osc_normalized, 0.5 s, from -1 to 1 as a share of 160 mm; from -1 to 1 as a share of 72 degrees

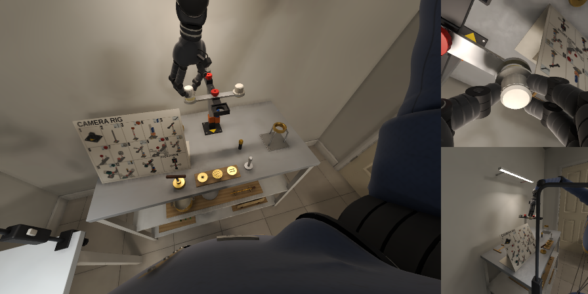R 673 -17 357, 17 18 -97, -52 85 6, 25, tips 0 -25 175, 15 23 177, -15 22 178. Base. Camera 130 -21 660, 61 -13 -78, -22 -98 0

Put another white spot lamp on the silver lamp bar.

[0.001, 0.001, -0.050, 0.000, 0.000, 0.000, 0.87, 0.000, 0.000, 0.000, 0.000, 0.000, 0.000, 0.000, 0.000, 0.000, 0.000, 0.000, 0.000]
